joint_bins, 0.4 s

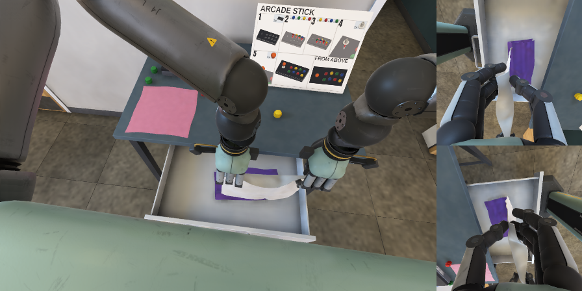R joints 106 47 -110 140 -76 1 1, 354 -197 967, 0 1 -100, -100 0 0, 0, tips 0 -10 145, 23 14 147, 0 7 145, -23 15 147. L joints 109 8 -110 126 -65 6 26, 339 6 960, 0 1 -100, 100 -1 0, 0, tips 0 9 145, 23 -14 147, 0 -8 146, -23 -14 146. Torso joints 766. Base. Head 8 60. Camera 121 8 1476, 49 7 -87, 14 -99 0

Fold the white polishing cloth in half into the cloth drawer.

130 122 114 111 139 119 114 0 128 128 128 128 128 128 128 128 128 128 128 128 125 128 120 114 130 122 113 1 128 128 128 128 128 128 128 128 128 128 128 128 127 128 128 128 128 128
